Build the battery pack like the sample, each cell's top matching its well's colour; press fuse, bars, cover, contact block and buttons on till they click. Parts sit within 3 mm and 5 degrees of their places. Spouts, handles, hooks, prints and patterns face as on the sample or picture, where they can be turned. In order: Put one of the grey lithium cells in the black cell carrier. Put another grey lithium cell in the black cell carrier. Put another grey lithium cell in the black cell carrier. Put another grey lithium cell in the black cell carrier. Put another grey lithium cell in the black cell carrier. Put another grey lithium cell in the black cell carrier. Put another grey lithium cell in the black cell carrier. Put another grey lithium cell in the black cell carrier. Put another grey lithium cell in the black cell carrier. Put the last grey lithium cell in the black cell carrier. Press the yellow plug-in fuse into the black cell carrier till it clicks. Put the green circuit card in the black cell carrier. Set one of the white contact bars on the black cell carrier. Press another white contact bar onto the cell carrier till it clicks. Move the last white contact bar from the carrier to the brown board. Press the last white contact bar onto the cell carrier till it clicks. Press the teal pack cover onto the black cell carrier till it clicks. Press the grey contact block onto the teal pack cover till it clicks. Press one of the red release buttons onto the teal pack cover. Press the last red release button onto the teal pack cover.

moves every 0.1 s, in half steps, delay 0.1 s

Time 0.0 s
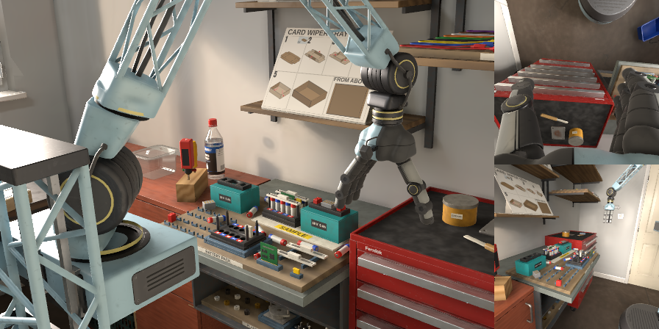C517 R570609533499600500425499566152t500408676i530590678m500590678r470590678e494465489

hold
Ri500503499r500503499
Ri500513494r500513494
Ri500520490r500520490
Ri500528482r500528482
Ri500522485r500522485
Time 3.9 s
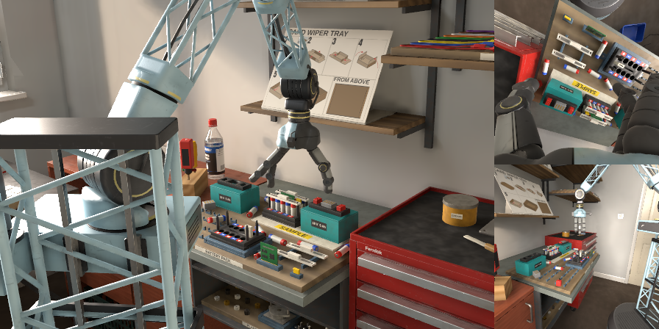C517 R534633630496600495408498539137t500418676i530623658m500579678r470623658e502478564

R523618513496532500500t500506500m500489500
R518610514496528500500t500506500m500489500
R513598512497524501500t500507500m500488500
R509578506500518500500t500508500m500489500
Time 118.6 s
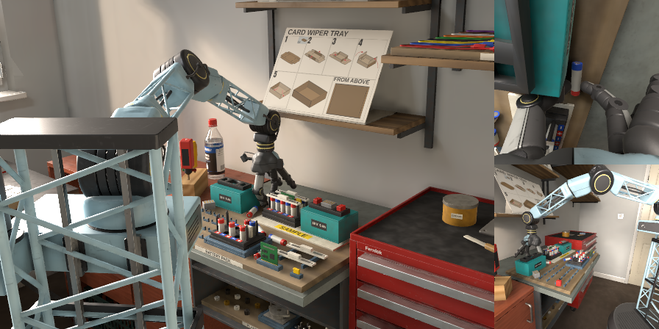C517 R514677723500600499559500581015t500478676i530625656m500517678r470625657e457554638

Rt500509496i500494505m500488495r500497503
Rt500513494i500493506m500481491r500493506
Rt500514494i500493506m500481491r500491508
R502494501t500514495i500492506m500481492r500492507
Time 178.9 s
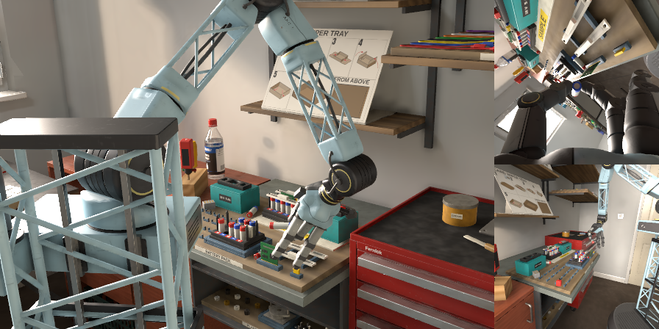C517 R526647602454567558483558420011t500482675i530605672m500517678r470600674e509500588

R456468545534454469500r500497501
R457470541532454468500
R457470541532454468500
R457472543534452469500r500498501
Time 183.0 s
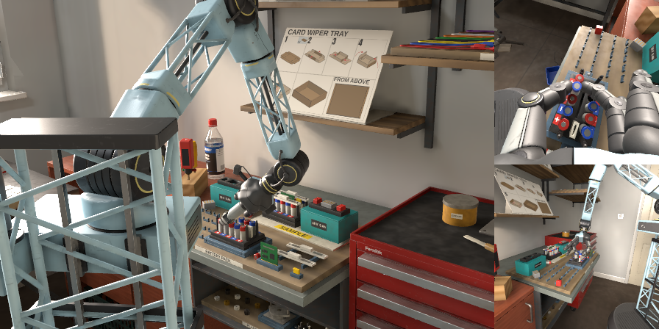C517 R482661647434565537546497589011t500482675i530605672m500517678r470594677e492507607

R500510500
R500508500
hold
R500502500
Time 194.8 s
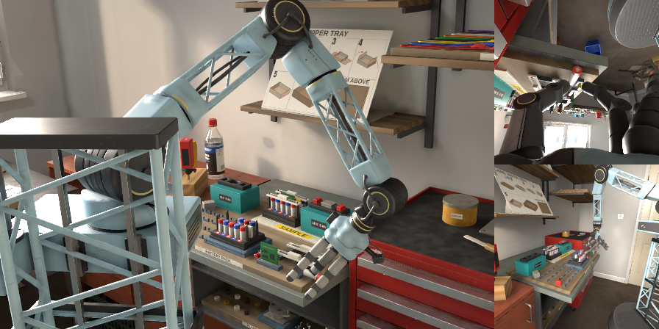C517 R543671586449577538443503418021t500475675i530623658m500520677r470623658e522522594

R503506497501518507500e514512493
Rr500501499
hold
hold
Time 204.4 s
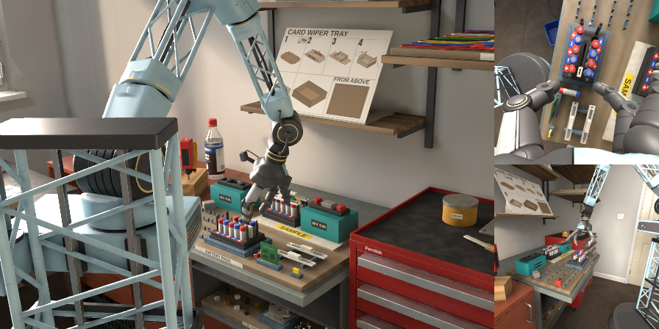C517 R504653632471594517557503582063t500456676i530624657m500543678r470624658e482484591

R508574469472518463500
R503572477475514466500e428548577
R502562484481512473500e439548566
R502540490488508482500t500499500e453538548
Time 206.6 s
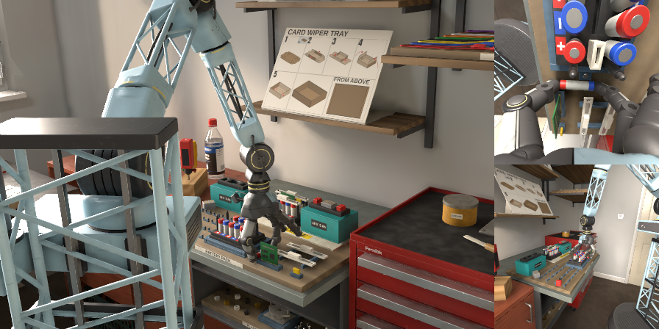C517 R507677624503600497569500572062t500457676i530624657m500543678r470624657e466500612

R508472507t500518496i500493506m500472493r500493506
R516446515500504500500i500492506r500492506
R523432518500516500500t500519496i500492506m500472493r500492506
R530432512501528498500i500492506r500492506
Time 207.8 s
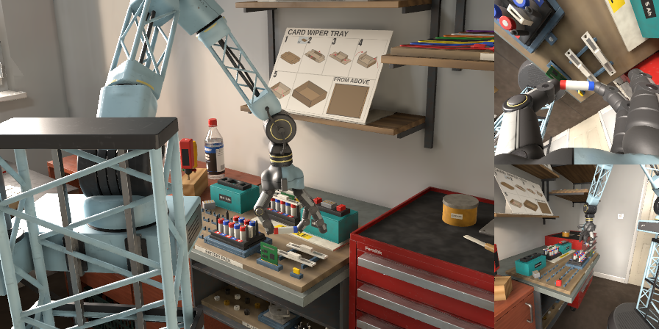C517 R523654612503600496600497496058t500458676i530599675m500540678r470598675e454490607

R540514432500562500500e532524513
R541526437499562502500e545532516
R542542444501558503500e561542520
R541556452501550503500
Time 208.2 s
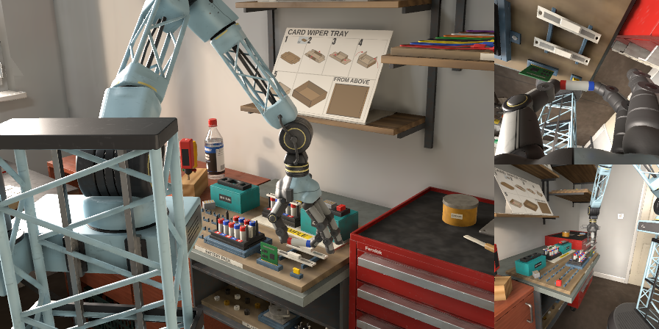C517 R532658598500600496587498451058t500458676i530597676m500540678r470594676e462495609

R531566465499536502500
R519568480500522500500
R508558490
R503540497501502498500t500514497m500479495
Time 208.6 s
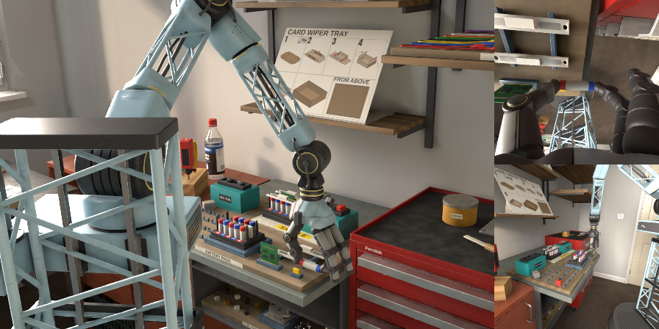C517 R538672591498600496573499432058t500458676i530597676m500540678r470594676e476506614

R500520500t500505499m500493499
R497508501500500500500t500499500m500500501
Rm500501500
Rt500499500
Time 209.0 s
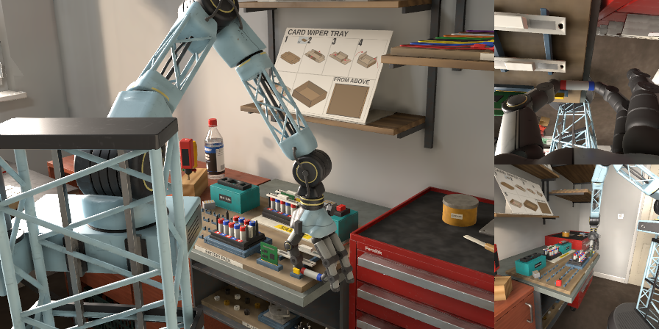C517 R538677591498600496573499432061t500457676i530597676m500542678r470594676e480510615

Rt500499500m500500499
Rt500496500i500503498m500502500r500504498
Rt500492500i500511494m500506500r500512494
Rt500491500i500516490m500507500r500516491
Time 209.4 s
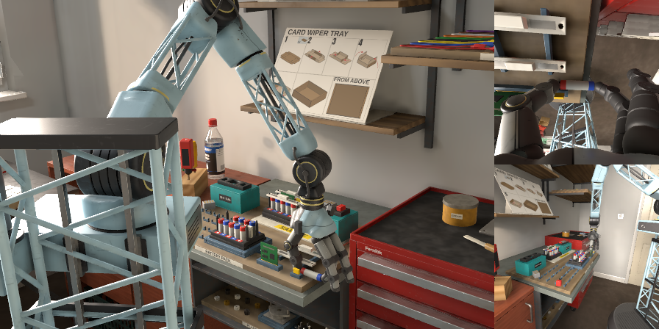C517 R538677591498600496573499432065t500455676i530599675m500544678r470596675e480510615

Rt500495500i500516490m500504500r500521488
Ri500514490r500515491
R503488497t500504500i500513489m500496500r500515489
R507462492499502502500t500508500m500493500e483480493
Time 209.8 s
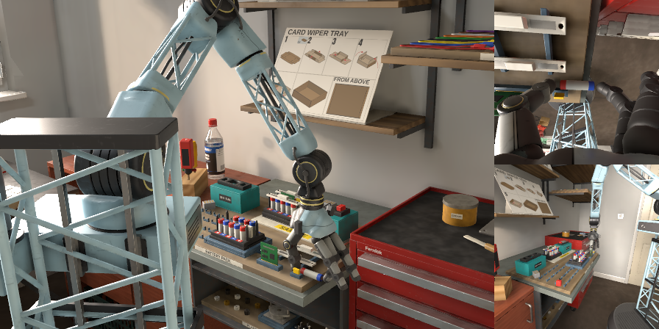C517 R538676591498600496573499432076t500449676i530617663m500549678r470618663e480510615

R512442487500510504500t500511500i500506495m500490500e480474490
R516444487500522511500t500512500m500489500
R518462488499534519500t500512500m500488500
R515480489498546525500t500512500m500488500
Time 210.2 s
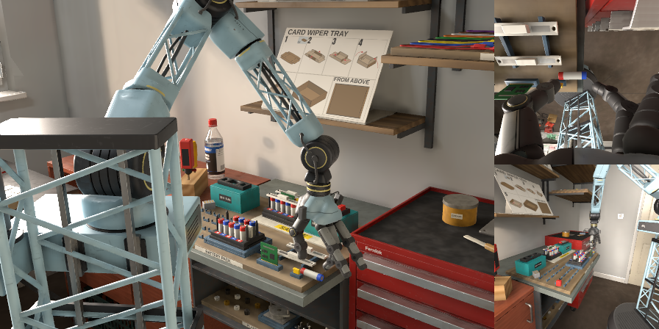C517 R540666589492600497565503424055t500460676i530625656m500538678r470624657e477506613

R513494490499554528500t500512500m500488500
R509504493501558530500t500504499i500499501m500495499r500499501
R509510493500558532500t500501500i500499500m500499500r500500499e569544494
R507514494500558532500t500502500m500498500r500500499e571546490
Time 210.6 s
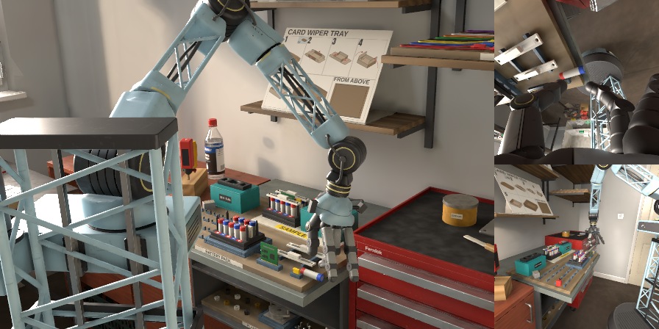C517 R542665588472596504528512405033t500470676i530625657m500527678r470624657e487511612

R505516493501560530500t500502500m500497500r500500499e574542483
R505516493501560530500t500509498i500496503m500487496r500497503
R505518493501558530500t500501500i500501499m500499500r500501500
R504518495501558529500t500502500i500501500m500497500r500501500
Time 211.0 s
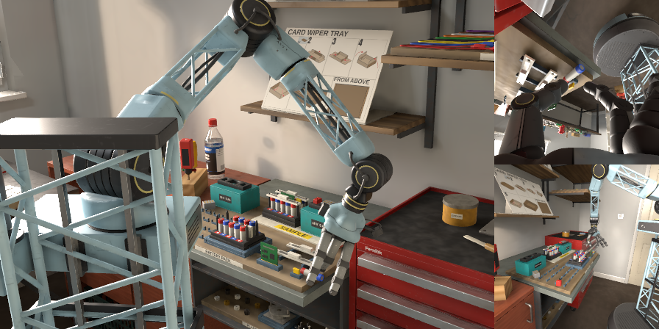C517 R543668587456588519481512402023t500474675i530622658m500521676r470623658e502520609

R502518494501556529500t500507498i500499502m500491497r500496504
R500518494502552527500t500500501i500501499m500503501r500500499e560534468
R502516494502546522500m500504502e547528474
R500512496501536518500
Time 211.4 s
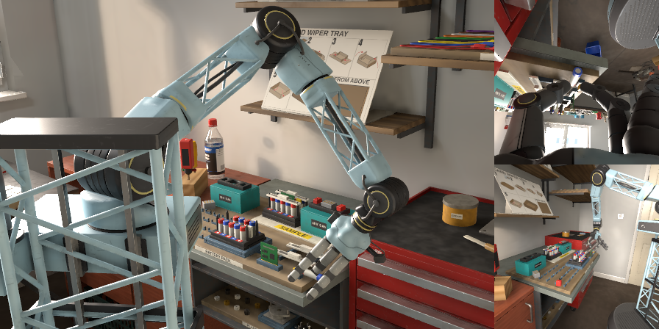C517 R543671586450579536446505416016t500477674i530623658m500516675r470622659e516527603

R499506497502524512500i500505496m500503501r500505496
R501502498t500499500i500505496r500505496
hold
hold
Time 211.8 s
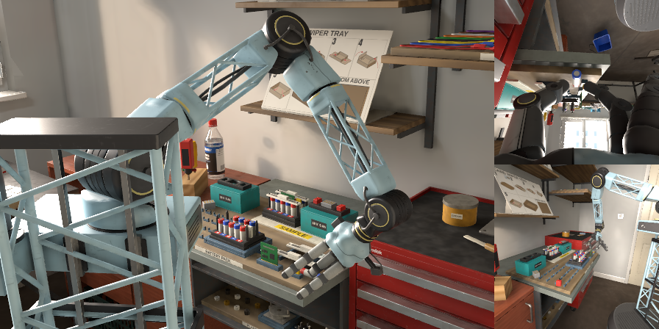C517 R544672586451574546431500427026t500474676i530623658m500524678r470623659e521530599

hold
hold
R500512500
R500522500
R500526500
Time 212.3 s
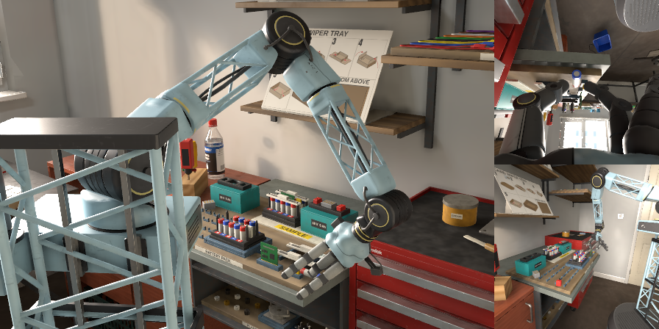C517 R544673586451574546431500427026t500474676i530625657m500524678r470625657e522531599

R501524498t500502500m500498500
R501516498t500505500m500495500
R500508500
Rt500505500m500495500
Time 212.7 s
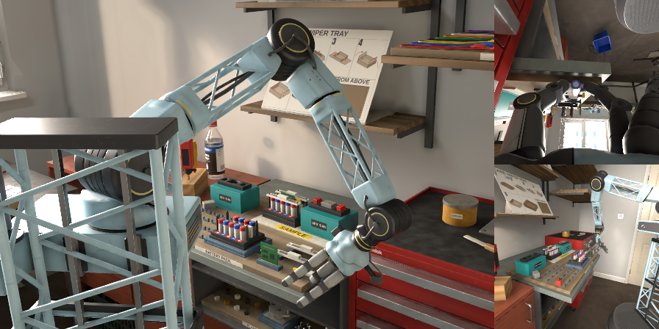C517 R544678586451574546432500427025t500475676i530625657m500523678r470625657e524535599

Rt500505500m500495500
Rt500505500m500495500
Rt500503499m500495498
Rt500508496i500497503m500485493r500497503
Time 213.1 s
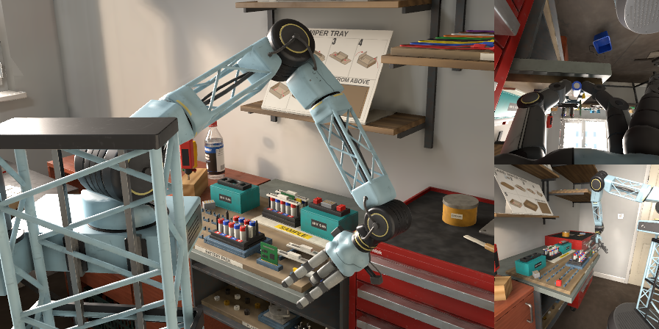C517 R544679586451574546431500427015t500480676i530625657m500518679r470625657e524535599

R500500500t500514493i500493506m500476488r500493506
R500494500500498500500t500516493i500493506m500475488r500493506
R499468502t500516493i500492506r500492506e485478505
R496438505503496499500i500492506r500492506e473452502
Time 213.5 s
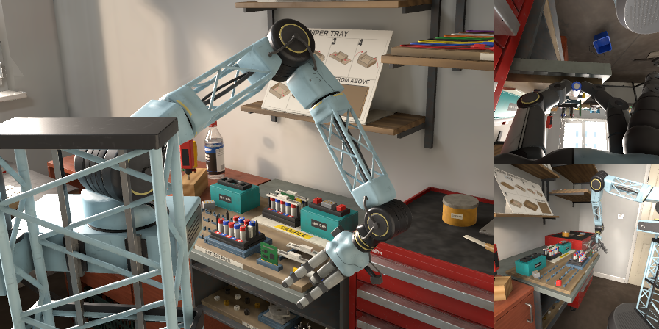C517 R544678586451574545432500427012t500481675i530619662m500516677r470620662e524534599

R488418514509488493500i500492506r500492506e465432496
R479416526520476489500i500492505r500492505e460426492
R470426542528464483500i500492505r500492505
R462440551534456479500i500493505r500492505
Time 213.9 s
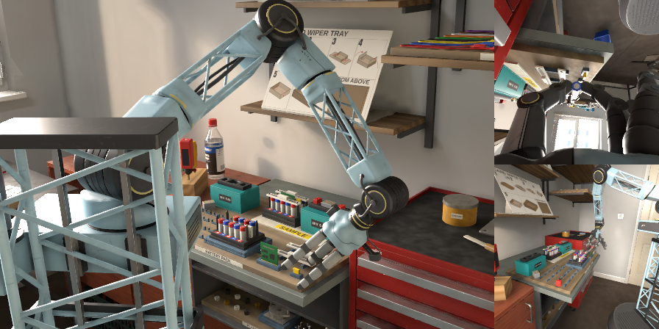C517 R541663589451573546439509421012t500481675i530611668m500516677r470611668e516521599

R460450557539454477500i500492505r500492505
R460456557540452475500i500495503
R460460555540452475500i500501499r500496502e472462495
R460462557539452477500i500501499e470468499
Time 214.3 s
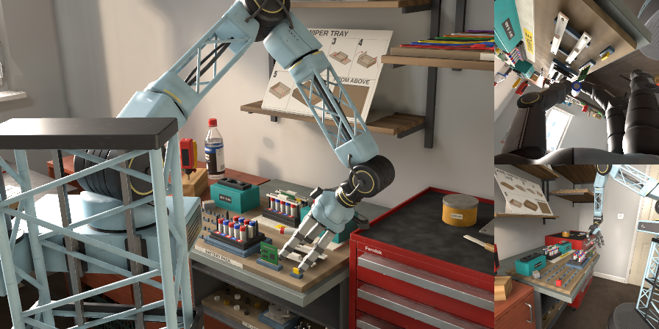C517 R533651600447569549472540413012t500481675i530601674m500516677r470601674e509509596

R460466557539454477500i500499500
R460468557540454475500r500499500
R459468554540454475500i500497502r500498501
R459472554539454477500i500496502r500498501
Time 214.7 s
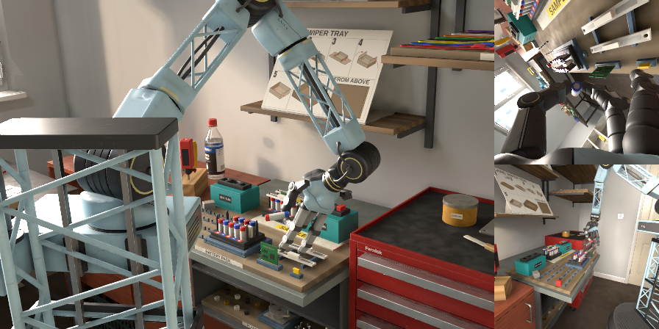C517 R524644612442565549511566426012t500481675i530601674m500516677r470599675e503502595

R457480554539454477500i500497501r500497501
R457484554540454475500e479488504
R454492550542454476500i500499500e481494510
R451496551542456476500i500497501r500499500
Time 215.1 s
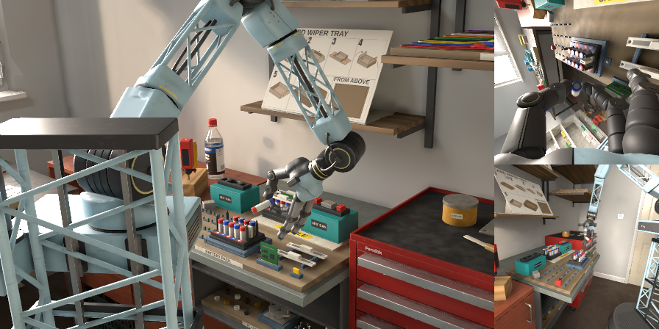C517 R514639624436562546545579458012t500481675i530597675m500516677r470596676e498497595

R454500550541456478500
R454500548541456478500
R454502550544456477500
R454502550544456477500
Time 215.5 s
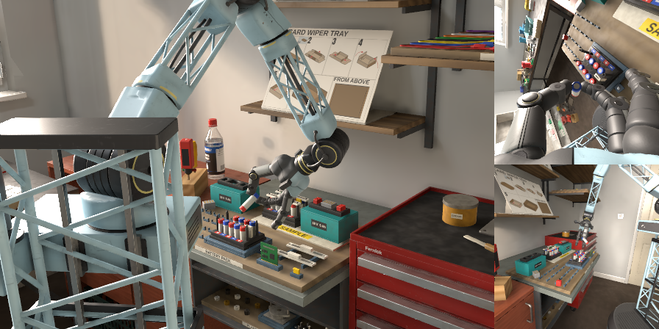C517 R504639635431559543566575502012t500481675i530595676m500516677r470595676e495497597

R454502548542456476500e481504516
R454504548542456476500
R457506547542456476500
R462508547542456476500
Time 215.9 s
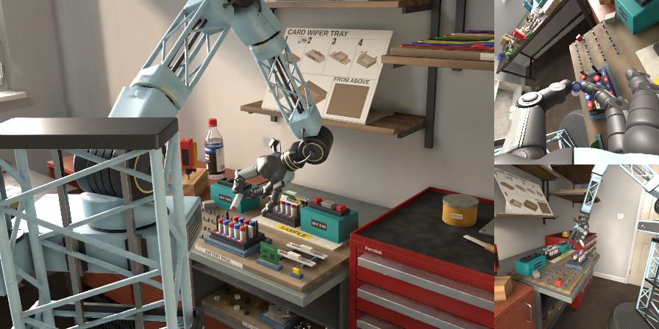C517 R493640645428558538569555547012t500481675i530595676m500516677r470595676e491498599

R466516542540456475500
R469526539540456475500
R478540528536460476500
R488550519531466478500e500530526
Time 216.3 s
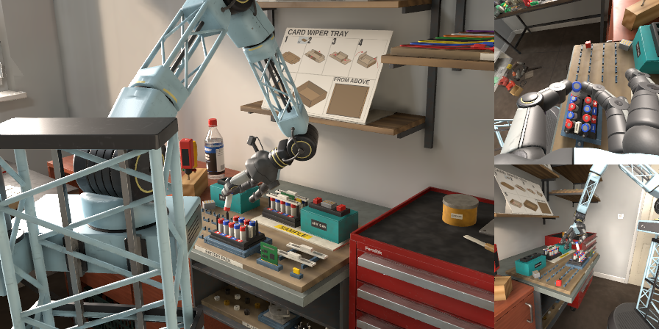C517 R485643654427560531554524581012t500481675i530595676m500516677r470595676e489500603

R495554511525472482500e505534526
R501550507519480486500e509532521
R506530502509490493500
hold
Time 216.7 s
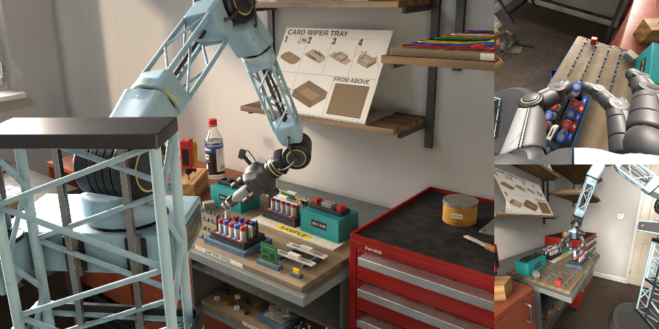C517 R484654657428564528536501593012t500481675i530595676m500516677r470595676e490507608

hold
hold
hold
hold
R501500503501500498500
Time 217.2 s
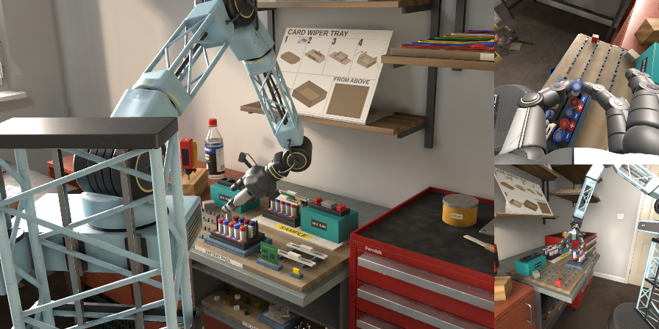C517 R484656657428564527535499594012t500481675i530595676m500516677r470595676e491508608

R503504503500500496500
R505504504
R505504504499502497500
R505504504499502497500
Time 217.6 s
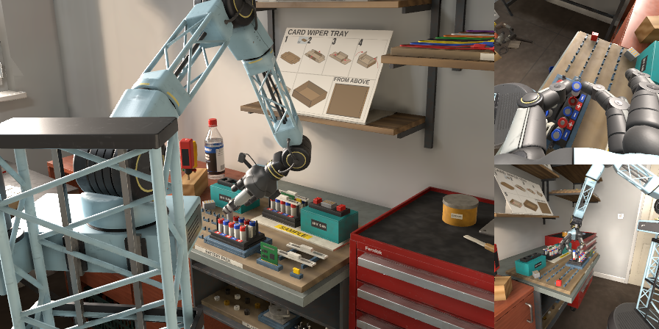C517 R485656658430566527535499594012t500481675i530595676m500516677r470595676e490508608

R503504503
R501508503501500498500
R502510501
R500510500
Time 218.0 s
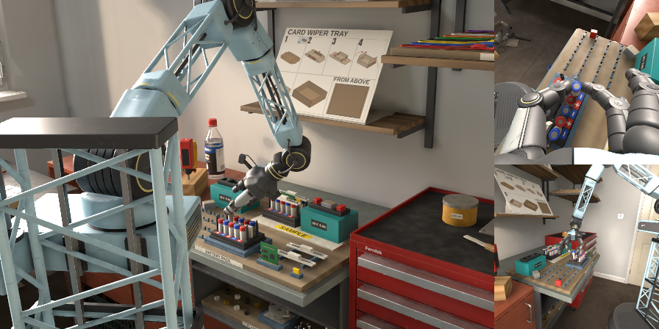C517 R486658659431567528536499593012t500481675i530595676m500516677r470595676e490508609

R500510500
R500510500
R500510500
R500508500
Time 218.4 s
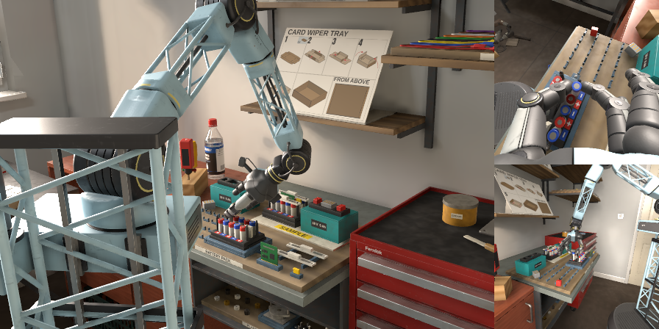C517 R486660659431567528536498593012t500481675i530595676m500516677r470595676e491510610

R500508500
R500510500
R500510500
R500506500
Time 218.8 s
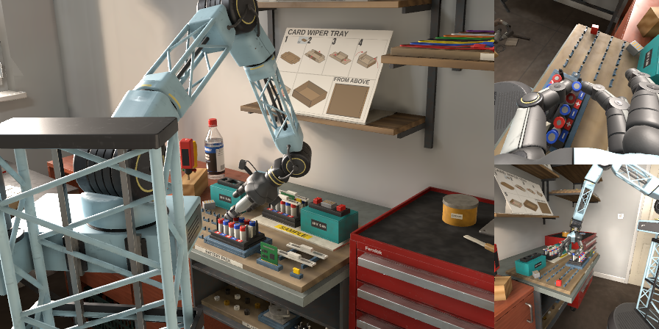C517 R486662659431567528536498593012t500481675i530595676m500516677r470595676e491511610

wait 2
Rt500512495m500482492
Rt500504499m500494498
Rt500499500m500501500
hold
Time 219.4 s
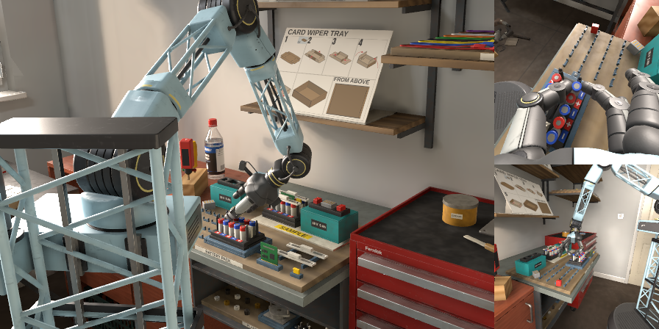C517 R486663659431567528536498593012t500481675i530595676m500517677r470595676e492512611

Rt500499500
Rt500499500m500500499
Rt500498500m500501500
Rm500502500
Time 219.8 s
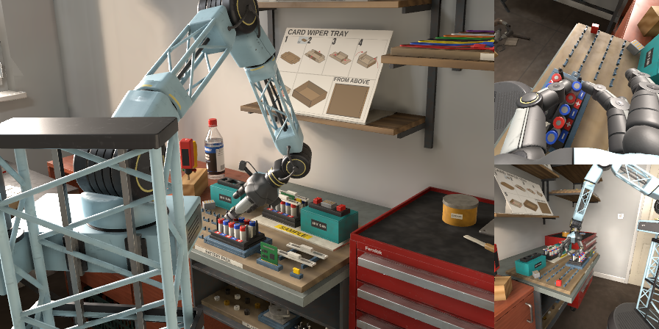C517 R486663659431567528536498593016t500479675i530595676m500519678r470595676e492512611

R500494500t500501500i500530481m500500501r500530481
R502470496501498498500
R504446491500496496500t500506498i500522485m500491497r500522485
R512438475501490492500t500500501i500509493m500499500r500509493e474448474
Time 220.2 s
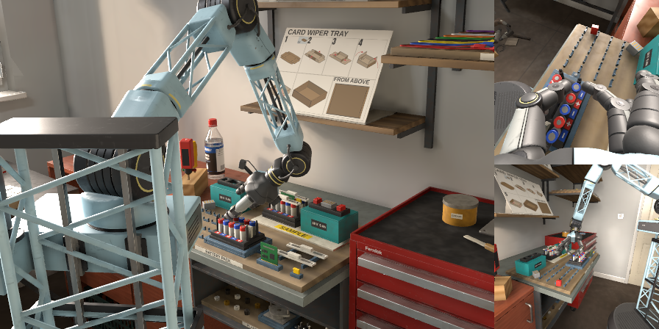C517 R486660659431567528535498593017t500478676i530616664m500520678r470616664e491510609

R524446458503482488500t500503500m500498500e474452474
R540464434506470479500t500503499i500501499m500495498r500501500
R552478415508460471500t500500501i500501499m500500501r500501499
R558490400506456468500t500501500m500498500
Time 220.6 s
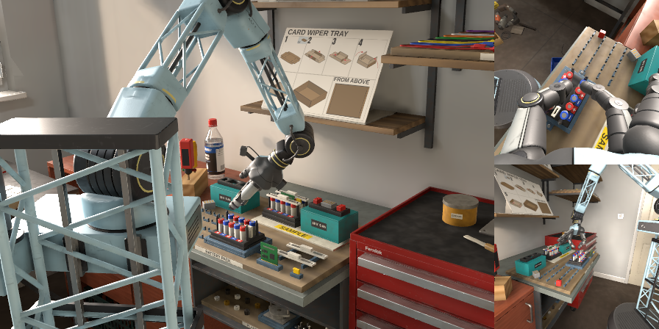C517 R491649650435573521523492597011t500481675i530624657m500515677r470625657e486499603

R560498395507454466500t500507498i500496503m500491497r500498502
R561504393508452464500t500501500i500501500m500499500r500502498e481462473
R561506393509452463500m500503501r500503497
R560508395507452462500
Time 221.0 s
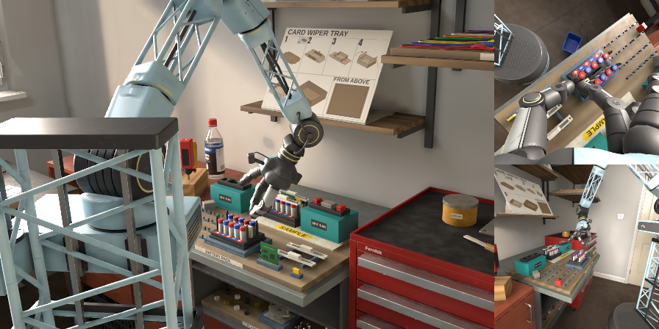C517 R504649628450586508487483598001t500485675i530622659m500509675r470622660e484490596

R560512395507452462500
R560520399507452462500r500504496
R557532409505456461500
R546548430504462465500e518500488
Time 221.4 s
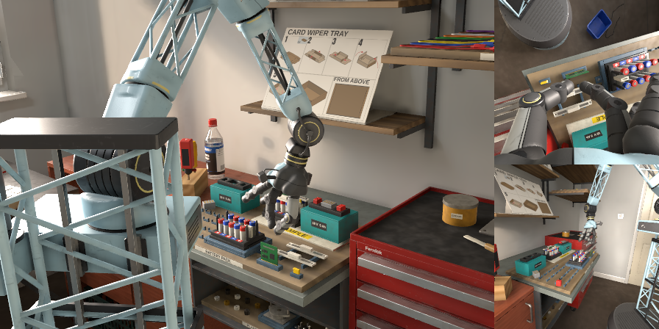C517 R518652606473596502450485585009t500483675i530625657m500515678r470622660e484483587

R537560452502470468500e530516501
R527560472500478474500e537524504
R518550483499484480500e538522502
R507530492e523514501
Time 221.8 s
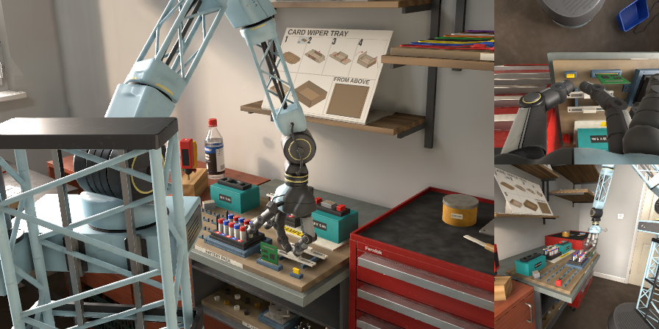C517 R526663595495600500430496571009t500483675i530625657m500515678r470622659e491485586

R503510499500498496500e509504499
R500500500
hold
hold
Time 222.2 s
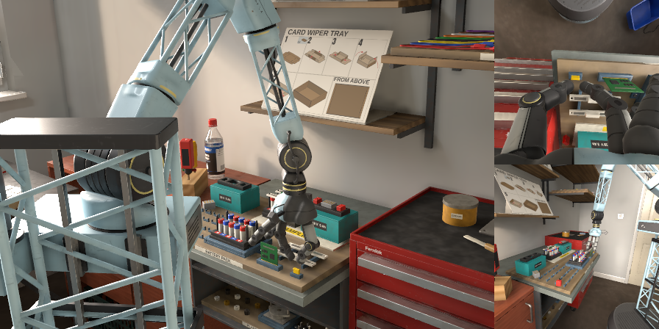C517 R527667593499600500427500569009t500483675i530625657m500515678r470622659e494487586

hold
R500510500
R500518500
R502522501
